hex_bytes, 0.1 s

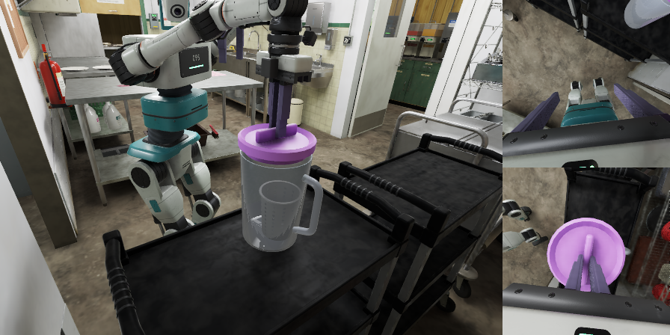R 68 215 597, 0 100 0, 56 0 -83, 15. L -66 101 1017, 0 100 0, -36 0 -93, 128. Camera 1327, 1 47 88, 100 -3 0

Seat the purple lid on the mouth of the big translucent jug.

803805848800800800EBF800800800800800800000
